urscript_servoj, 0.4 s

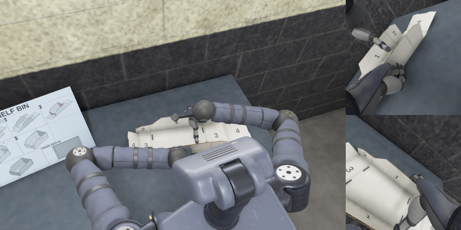R joints 63 39 -68 118 48 -98 76, 489 -128 84, -19 3 -98, 97 -13 -19, 96, tips 15 -36 106, 21 130 107, 4 131 108, -12 131 104, -31 125 83. L joints 79 18 -102 123 42 -76 80, 369 -48 25, -10 7 -99, -83 54 12, 0, tips 33 -78 95, 28 -109 122, 5 -41 64, -10 -37 59, -22 -37 55. Torso joints 642. Camera -96 170 1069, 56 -20 -80, -34 -94 0
servoj([1.1061, 0.6800, -1.1821, 2.0536, 0.8333, -1.7041, 1.3230]) # right
rq_move(0) # right
set_thumb([0.015, -0.036, 0.106]) # right
set_index([0.021, 0.130, 0.107]) # right
set_middle([0.004, 0.131, 0.108]) # right
set_ring([-0.012, 0.131, 0.104]) # right
set_little([-0.031, 0.125, 0.083]) # right
servoj([1.3750, 0.3071, -1.7881, 2.1448, 0.7385, -1.3295, 1.3973]) # left
rq_move(255) # left
set_thumb([0.033, -0.078, 0.095]) # left
set_index([0.028, -0.109, 0.122]) # left
set_middle([0.005, -0.041, 0.064]) # left
set_ring([-0.010, -0.037, 0.059]) # left
set_little([-0.022, -0.037, 0.055]) # left
set_torso([0.642])

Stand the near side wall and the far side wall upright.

servoj([1.0901, 0.6728, -1.2018, 2.0778, 0.7724, -1.7240, 1.3836]) # right
set_index([0.021, 0.128, 0.108]) # right
set_little([-0.030, 0.126, 0.083]) # right
servoj([1.3750, 0.3065, -1.7876, 2.1428, 0.7414, -1.3282, 1.3951]) # left
set_index([0.028, -0.109, 0.121]) # left
set_middle([0.005, -0.040, 0.064]) # left
set_ring([-0.010, -0.038, 0.059]) # left
